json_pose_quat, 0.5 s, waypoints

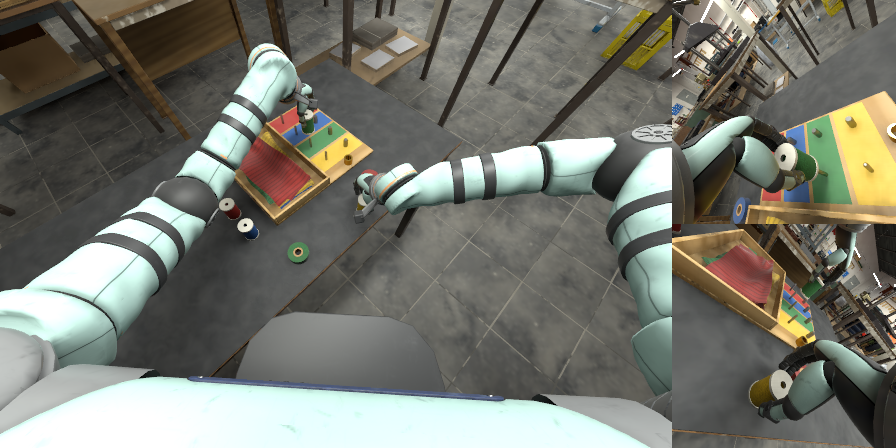R 477 -45 48, 1 -1 -100, 92 39 0, 49, tips 13 8 105, 18 70 105, 3 70 105. L 684 115 122, 0 0 -100, -98 22 0, 29, tips 13 -18 105, 17 -59 105, 4 -59 105. Base. Camera 143 4 582, 44 3 -90, 5 -100 -1
{"right": {"position": [0.477, -0.045, 0.048], "rotation": [0.004, 0.551, 0.835, -0.001], "gripper": 0.049, "thumb": [0.013, 0.008, 0.105], "index": [0.018, 0.070, 0.105], "middle": [0.003, 0.070, 0.105]}, "left": {"position": [0.684, 0.115, 0.122], "rotation": [0.001, 0.624, -0.781, 0.000], "gripper": 0.029, "thumb": [0.013, -0.018, 0.105], "index": [0.017, -0.059, 0.105], "middle": [0.004, -0.059, 0.105]}, "base": [0.000, 0.000, 0.000]}

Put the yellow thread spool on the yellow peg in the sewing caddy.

{"right": {"position": [0.476, -0.045, 0.044], "rotation": [0.004, 0.551, 0.835, 0.000], "gripper": 0.047, "thumb": [0.013, 0.010, 0.105], "index": [0.018, 0.068, 0.105], "middle": [0.004, 0.069, 0.105]}, "left": {"position": [0.683, 0.115, 0.121], "rotation": [-0.001, 0.624, -0.781, 0.000], "gripper": 0.014, "thumb": [0.014, -0.034, 0.101], "index": [0.017, -0.049, 0.103], "middle": [0.004, -0.055, 0.104]}}
